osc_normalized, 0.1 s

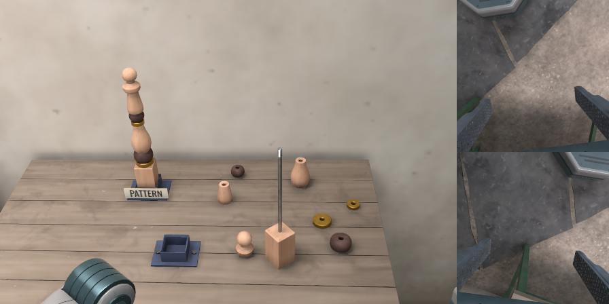R 579 -353 271, 0 0 -100, 0 100 0, 128. L 619 193 269, 0 0 -100, 0 100 0, 128. Base. Camera 122 87 1075, 81 -11 -58, -18 -98 -5

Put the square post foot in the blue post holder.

[0.000, 0.000, 0.000, 0.000, 0.000, 0.000, -1.00, 0.003, 0.001, -0.002, 0.000, 0.000, 0.000, -1.00, 0.046, 0.028, -0.009]
